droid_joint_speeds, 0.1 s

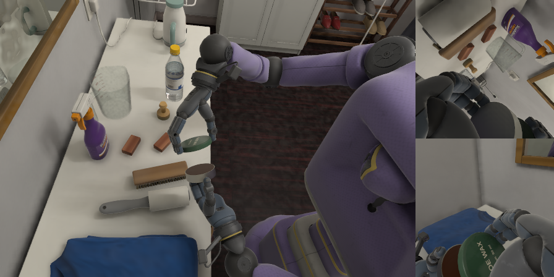R joints 44 41 -15 106 79 -80 36, 513 -216 247, -20 64 -74, 97 24 -6, 68, tips 15 12 107, 26 96 103, 7 96 103. L joints 37 -5 -41 67 120 -40 83, 520 -153 185, 13 -66 74, -13 73 67, 61, tips 17 -3 106, 26 -79 107, 7 -79 107. Torso joints 337. Camera 633 126 735, -22 -56 -80, -97 23 11

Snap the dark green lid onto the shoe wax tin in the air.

[-0.08, -0.12, -0.14, 0.08, -0.18, 0.12, 0.13, 0.35, 0.000, 0.000, 0.000, 0.000, 0.000, 0.000, 0.000, 0.000, 0.000, 0.00, 0.00, 0.00, 0.00, 0.00, 0.00, 0.00, 0.44, 0.000, 0.000, 0.000, 0.000, 0.000, 0.000, 0.000, 0.000, 0.000, 0.000]
